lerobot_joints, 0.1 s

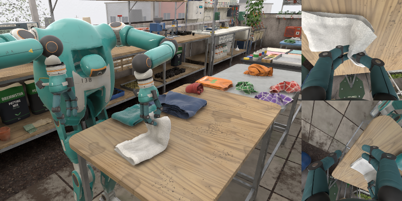R joints 63 76 -44 136 85 -94 -57, 345 -241 976, 13 -1 -99, -63 77 -9, 50, tips 0 -34 145, 12 32 146, -12 33 147. L joints 84 33 -71 92 -112 89 162, 498 39 901, 22 6 -97, 5 100 7, 0, tips 0 6 142, 12 -8 144, -12 -9 145. Torso joints 482. Base. Camera 1024 -510 1317, -65 65 -39, 71 70 -1
{"right_j1.pos": 62.6, "right_j2.pos": 76.1, "right_j3.pos": -44.3, "right_j4.pos": 135.8, "right_j5.pos": 85.5, "right_j6.pos": -94.3, "right_j7.pos": -57.4, "right_grip.pos": 39, "right_thumb_x.pos": 0.0, "right_thumb_y.pos": -34.0, "right_thumb_z.pos": 145.4, "right_index_x.pos": 11.5, "right_index_y.pos": 32.4, "right_index_z.pos": 146.5, "right_middle_x.pos": -11.5, "right_middle_y.pos": 33.0, "right_middle_z.pos": 146.9, "left_j1.pos": 84.1, "left_j2.pos": 33.3, "left_j3.pos": -71.4, "left_j4.pos": 91.9, "left_j5.pos": -111.6, "left_j6.pos": 88.6, "left_j7.pos": 161.8, "left_grip.pos": 0, "left_thumb_x.pos": 0.0, "left_thumb_y.pos": 5.9, "left_thumb_z.pos": 141.9, "left_index_x.pos": 11.5, "left_index_y.pos": -8.0, "left_index_z.pos": 144.2, "left_middle_x.pos": -11.5, "left_middle_y.pos": -8.7, "left_middle_z.pos": 144.7, "t1.pos": 482.0, "forward.pos": 0.0, "left.pos": 0.0, "turn_left.pos": 0.0}

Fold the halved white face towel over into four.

{"right_j1.pos": 62.5, "right_j2.pos": 76.1, "right_j3.pos": -44.3, "right_j4.pos": 135.8, "right_j5.pos": 85.5, "right_j6.pos": -94.2, "right_j7.pos": -57.4, "right_grip.pos": 39, "right_thumb_x.pos": 0.0, "right_thumb_y.pos": -34.0, "right_thumb_z.pos": 145.5, "right_index_x.pos": 11.5, "right_index_y.pos": 32.5, "right_index_z.pos": 146.5, "right_middle_x.pos": -11.5, "right_middle_y.pos": 32.9, "right_middle_z.pos": 147.0, "left_j1.pos": 85.4, "left_j2.pos": 30.7, "left_j3.pos": -72.2, "left_j4.pos": 90.2, "left_j5.pos": -112.1, "left_j6.pos": 90.1, "left_j7.pos": 163.1, "left_grip.pos": 0, "left_thumb_x.pos": 0.0, "left_thumb_y.pos": -9.8, "left_thumb_z.pos": 133.2, "left_index_x.pos": 11.5, "left_index_y.pos": 5.7, "left_index_z.pos": 138.1, "left_middle_x.pos": -11.5, "left_middle_y.pos": 5.6, "left_middle_z.pos": 138.1, "t1.pos": 482.0, "forward.pos": -0.1, "left.pos": 0.0, "turn_left.pos": 0.0}
